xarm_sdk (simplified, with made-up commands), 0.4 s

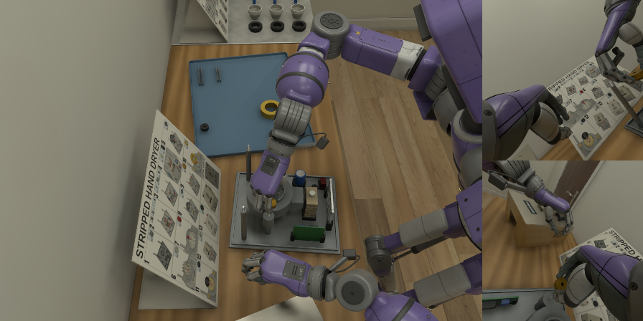R 505 25 168, -2 2 -100, 57 82 0, 20, tips 15 29 124, 24 63 125, 6 64 125, -10 42 56. L 546 203 172, 54 -20 -82, -77 28 -58, 12, tips 15 -33 124, 23 -60 125, 6 -60 125, -10 -40 66. Base. Camera 570 589 1027, 0 -63 -78, -100 1 -1
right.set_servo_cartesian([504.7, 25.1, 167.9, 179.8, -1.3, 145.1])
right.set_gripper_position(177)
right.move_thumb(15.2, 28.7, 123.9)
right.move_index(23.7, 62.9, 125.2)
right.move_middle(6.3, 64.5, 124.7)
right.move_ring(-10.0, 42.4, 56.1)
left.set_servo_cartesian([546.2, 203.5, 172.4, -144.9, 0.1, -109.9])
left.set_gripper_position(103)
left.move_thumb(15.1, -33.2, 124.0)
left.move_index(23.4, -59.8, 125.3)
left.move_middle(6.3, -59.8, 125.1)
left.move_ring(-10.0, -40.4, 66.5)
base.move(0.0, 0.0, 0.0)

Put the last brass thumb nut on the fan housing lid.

right.set_servo_cartesian([505.0, 19.1, 143.6, 179.8, -1.3, 145.1])
right.set_gripper_position(48)
right.move_thumb(16.0, 39.1, 121.2)
right.move_index(22.8, 57.9, 123.8)
right.move_middle(6.1, 60.3, 123.1)
right.move_ring(-10.0, 42.0, 56.8)
left.set_servo_cartesian([546.4, 203.7, 172.2, -144.9, 0.0, -109.9])
left.move_thumb(15.2, -32.9, 124.0)
left.move_index(23.5, -60.0, 125.3)
left.move_middle(6.3, -59.7, 124.9)
left.move_ring(-9.9, -40.4, 66.5)
base.move(0.1, 0.1, 0.0)
